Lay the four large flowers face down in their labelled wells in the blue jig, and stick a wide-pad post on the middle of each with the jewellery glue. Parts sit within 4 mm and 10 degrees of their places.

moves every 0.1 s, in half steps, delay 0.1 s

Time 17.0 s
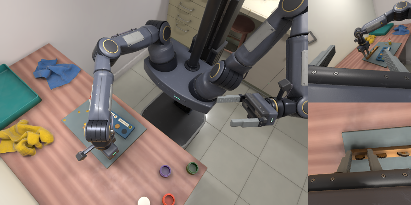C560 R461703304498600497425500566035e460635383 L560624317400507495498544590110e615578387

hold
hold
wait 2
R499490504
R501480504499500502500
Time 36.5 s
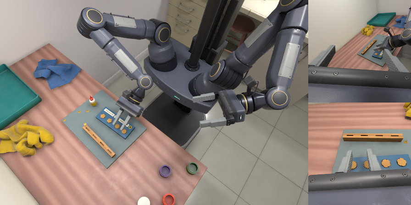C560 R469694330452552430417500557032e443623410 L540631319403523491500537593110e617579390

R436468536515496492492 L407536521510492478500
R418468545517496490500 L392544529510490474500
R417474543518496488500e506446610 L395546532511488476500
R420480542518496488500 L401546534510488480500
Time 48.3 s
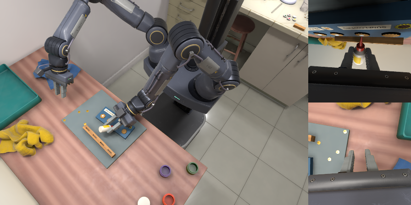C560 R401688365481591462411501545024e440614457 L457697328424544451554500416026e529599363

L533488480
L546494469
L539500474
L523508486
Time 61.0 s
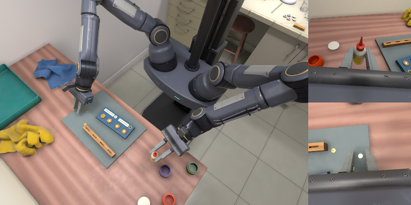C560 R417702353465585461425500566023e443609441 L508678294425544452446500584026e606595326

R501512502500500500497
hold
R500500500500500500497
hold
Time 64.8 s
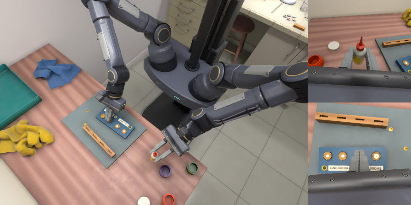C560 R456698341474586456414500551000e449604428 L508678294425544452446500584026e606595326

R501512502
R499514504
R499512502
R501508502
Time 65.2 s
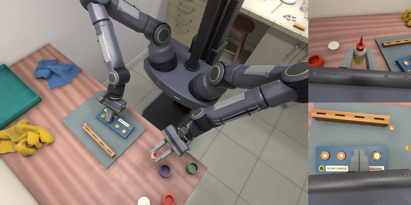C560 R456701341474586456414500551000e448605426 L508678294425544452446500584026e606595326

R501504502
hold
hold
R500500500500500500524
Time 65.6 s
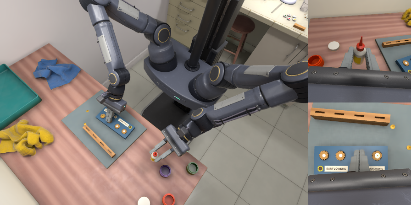C560 R456702341474586456414500551000e448606426 L508678294425544452446500584026e606595326

hold
hold
hold
R501498502
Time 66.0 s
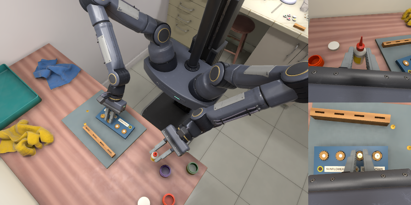C560 R456702341474586456414500551021e448606426 L508678294425544452446500584026e606596326

hold
hold
hold
R499490502
R497482503
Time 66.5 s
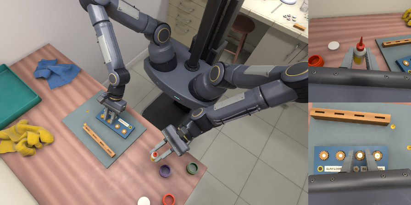C560 R456702341474586456414500551024e448606426 L508678294425544452446500584026e606595326

R480476511500504500500
R459474521500508500500
R434482533500510500500
R417492543500512500500e492498550
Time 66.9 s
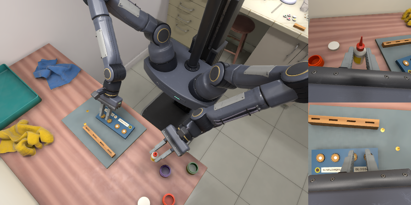C560 R450697344472586457416500554024e449603430 L508678294425544452446500584026e606595326

R412502546500514500500
R415510542500514500500
R432516535500512500500
R456514523499508502500
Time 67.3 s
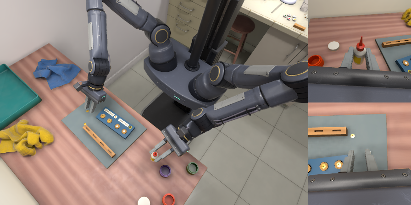C560 R431699353468586460422500562024e447603440 L508678294425544452446500584026e606596326

R478508512
R495502505
hold
hold
R502506501500500500497
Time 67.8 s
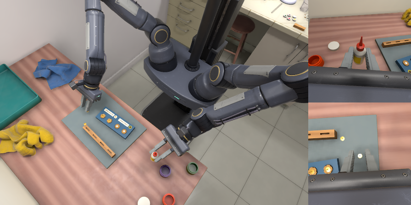C560 R427700355467586461423499564024e446604442 L508678294425544452446500584026e606595326

R502514501500500500496
R502520501
R503522503499500498497
R501516502
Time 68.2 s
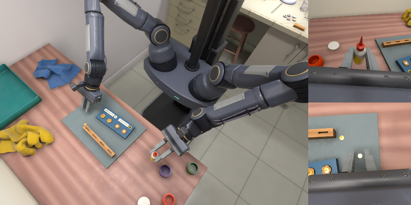C560 R427703355467586461423499564020e445605440 L508678294425544452446500584026e606595326

R501510502500500500497
R502506501
R502502501
hold
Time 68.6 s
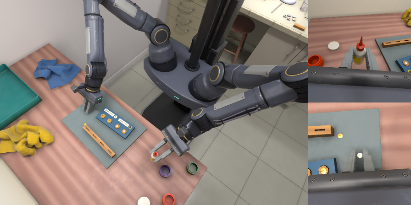C560 R427706355468586461423500564014e444607440 L508678294425544452446500584026e606595326

R499498502500500500497
R499498502500500500496
hold
R502498501500500500497
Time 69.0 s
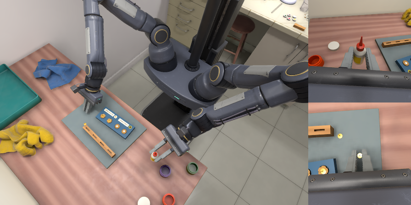C560 R427706355468586461423500564010e444607440 L508678294425544452446500584026e606595326

hold
R501498502500500500497
hold
hold
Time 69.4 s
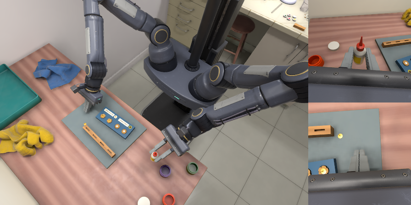C560 R427706355468586461423500564000e444607440 L508678294425544452446500584026e606595326

hold
hold
R502490501
R504480499
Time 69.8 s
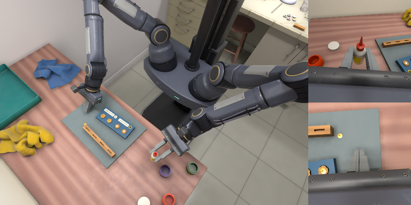C560 R427706355468586461423500564000e444607440 L508678294425544452446500584026e606595326

R522468490499496502500
R543460479500492500500
R564464466500490500500e511490484
R580474458500488500500
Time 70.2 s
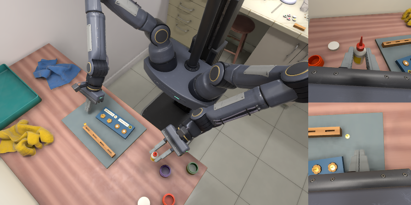C560 R432700353469586460421500562000e447604440 L508678294425544452446500584026e606595326

R588486454501486498500
R592492454501484498500
R590498455500486500500
R587502456502486501500
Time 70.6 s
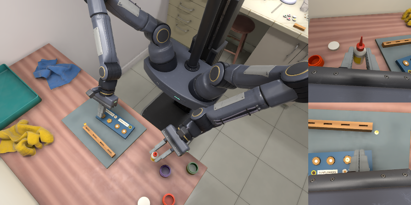C560 R450696343473586457416500553000e449603431 L508678294425544452446500584026e606596326

R571506464501488498500
R551508475501492498500e500516463
R526504489500496500500e498512479
hold
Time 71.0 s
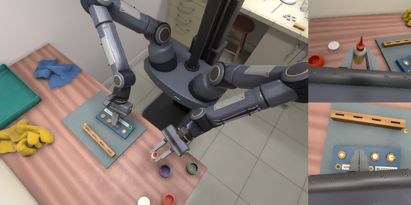C560 R466698335477587456411500546000e450606420 L508678294425544452446500584026e606595326

hold
hold
hold
R499504502
R499508502
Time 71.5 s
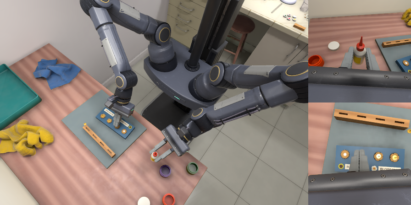C560 R467698334478587456411500546000e450606420 L508678294425544452446500584026e606595326

R499512502
R499514502
R501514502
R501508502
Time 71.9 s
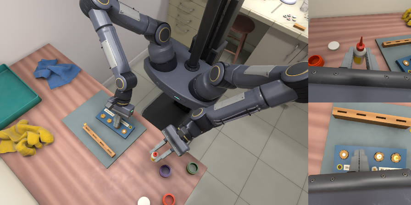C560 R466701334478587456411500546000e449607419 L508678294425544452446500584026e606595326

R499504502
hold
hold
R501500502500500500524
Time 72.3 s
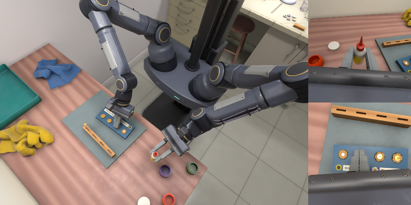C560 R466702334478587456411500546000e449608418 L508678294425544452446500584026e606595326

hold
hold
hold
hold
hold
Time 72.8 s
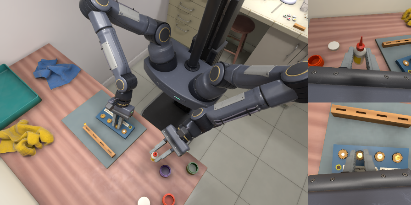C560 R466702334478587456411500546023e449608418 L508678294425544452446500584026e606595326

hold
hold
R500490500
R498482501
R489476503500492500500
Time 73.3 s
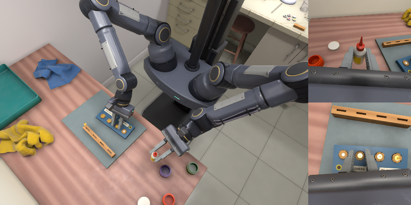C560 R466701334478587456411500546024e449608418 L508678294425544452446500584026e606595326

R478476504498482499500
R466482503498474499500
R455490504498468499500
R453496505498464501500
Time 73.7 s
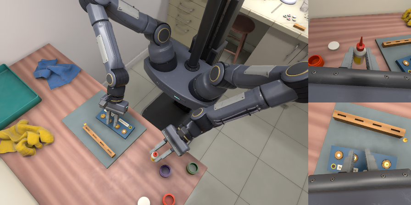C560 R460697334485587453405501532024e447606425 L508678294425544452446500584026e606595326

R450496507498464501500
R450498507498464499500
R453500505498464501500
R453500505498462501500
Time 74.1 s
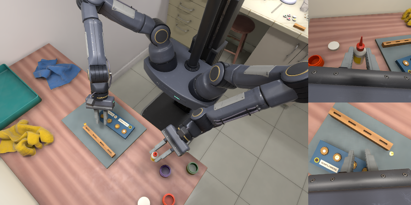C560 R449697335498586449400501505024e440613435 L508678294425544452446500584026e606595326

R450502507498462501500
R450504507498464501500
R452504507498462501500
R453506505498462499500
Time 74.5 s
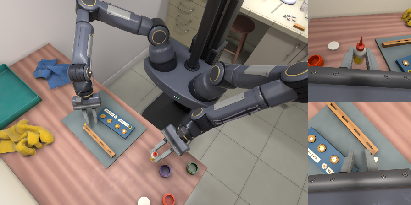C560 R438697336512585449403500478024e433627442 L508678294425544452446500584026e606595326

R457510506498466499500
R465512505498472501500
R478510504498480501500
R491504504499488502500
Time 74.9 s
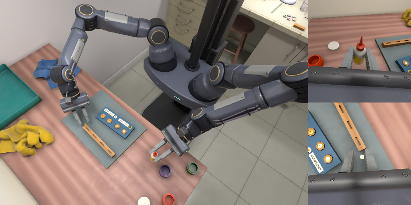C560 R430700337524584452410500456024e429640443 L508678294425544452446500584026e606595326

hold
R502498501500500500500
hold
R500500500500500500497
R502506501500500500496
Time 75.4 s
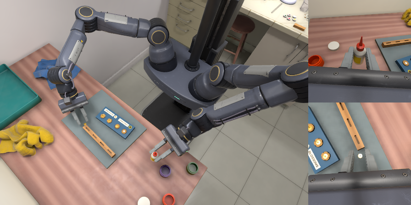C560 R429700338526584453412500453024e428642442 L508678294425544452446500584026e606595326

R502514501
R502520501
R502522501500502500497
R502518501
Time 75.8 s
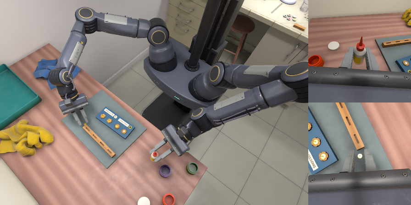C560 R429703337526584453412500453020e428643442 L508678294425544452446500584026e606595326

R501510502499500502497
R501504502
hold
hold
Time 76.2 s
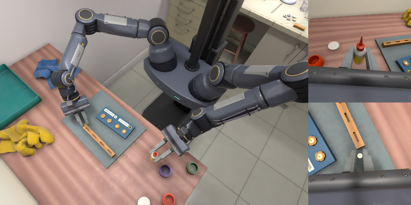C560 R429706337525584452412500453014e428645442 L508678294425544452446500584026e606595326

R502500501500500500497
hold
R502498501500500500497
hold
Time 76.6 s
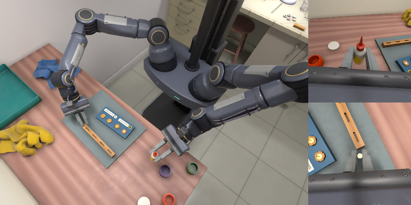C560 R429706337525584453412500453011e428645442 L508678294425544452446500584026e606595326

R501498502500500500497
hold
hold
hold
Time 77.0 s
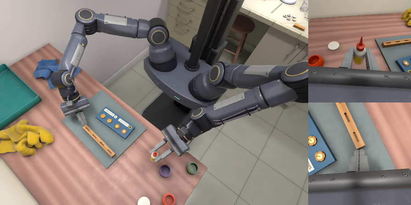C560 R429706337525584453412500453000e428645442 L508678294425544452446500584026e606595326

hold
hold
R500490500
R502482501
R513474499500506500500
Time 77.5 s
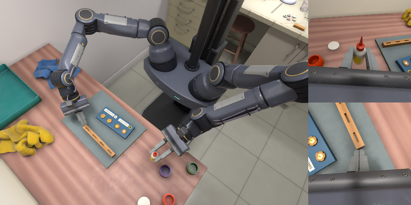C560 R429705337525584453412500453000e428644442 L508678294425544452446500584026e606595326

R524468496500516500500
R541468493500524500500
R555474489500530500500
R560482488500534500500
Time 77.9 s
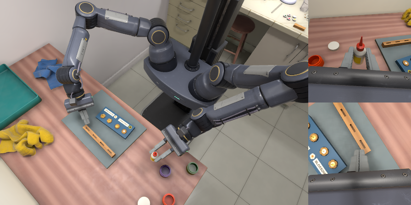C560 R435699336519584450406500465000e429637443 L508678294425544452446500584026e606595326

R562488488500536500500
R562490488500534500500
R563492489500534500500
R563494489501536498500
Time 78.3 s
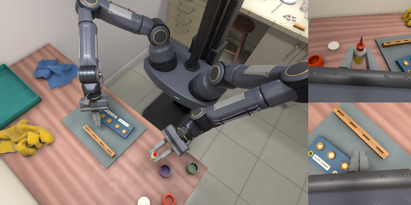C560 R449697333505585447400500491000e435622438 L508678294425544452446500584026e606595326

R562496488501536498500e544446448
R562498488502536501500e543456444
R562500488502534501500
R563502489501534498500
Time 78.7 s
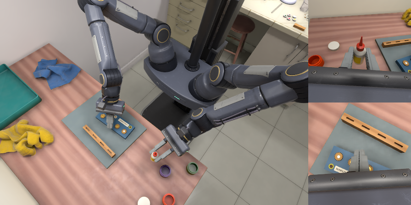C560 R460697331492585448401500514000e445609427 L508678294425544452446500584026e606595326

R559504492501534498500
R548506493500528500500
R533506495500520500500
R517502499
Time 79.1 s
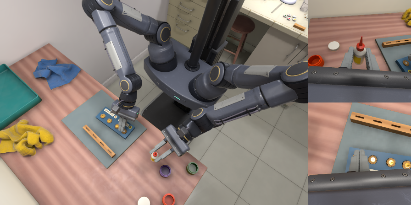C560 R473698328481585451407500537000e453605415 L508678294425544452446500584026e606595326

R506500502500504500500
hold
hold
R499502502
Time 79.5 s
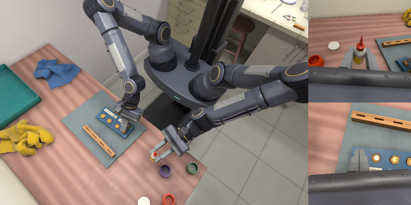C560 R475698328478585453409500542000e455605412 L508678294425544452446500584026e606595326

R499508504
R499514504
R501514502
R501512502
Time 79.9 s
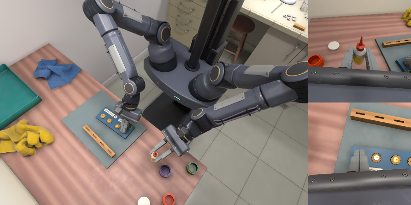C560 R475700328478585453409500542000e454606411 L508678294425544452446500584026e606595326

R501508502
R501504502
hold
R499500502
R499500502500498500524
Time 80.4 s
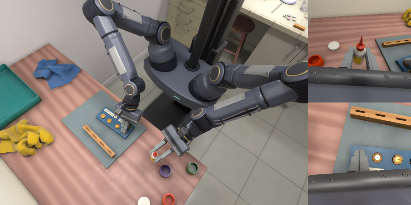C560 R475702328478585453409500542000e454607410 L508678294425544452446500584026e606595326

hold
hold
hold
hold
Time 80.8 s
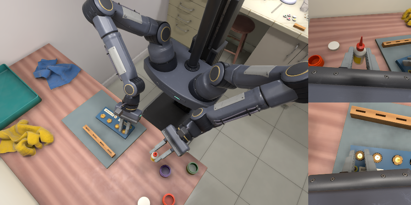C560 R475702328479585452409500541024e454607410 L508678294425544452446500584026e606595326

hold
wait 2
R501490502 L487494517
R499480502 L470490531e466490501
R492464506500502500500 L450488550500502500500e451490498
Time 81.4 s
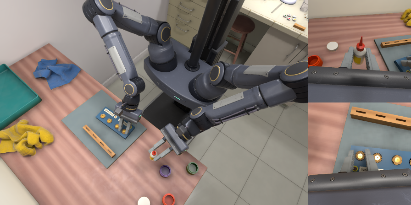C560 R475701328478585452409500541024e454607411 L506678296424544452446500584026e605595326

R482452512500506500500 L436488563500504500500e440494493
R462444523498508499500 L431492568500504500500e430500489
R440444535500510500536 L431494568500504500500e426504489
R425452543500512500500 L428496569500504500500
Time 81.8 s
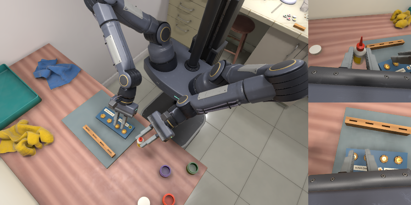C560 R469691331476585453411500545024e455601418 L492676309423544454448500585026e592594325

R418462545500514500500 L430498570500504500500
R413470548500514500500 L430502570500504500500
R413478548500514500500 L431504566500504500500
R411482550500514500500e496496557 L429504567500504500500
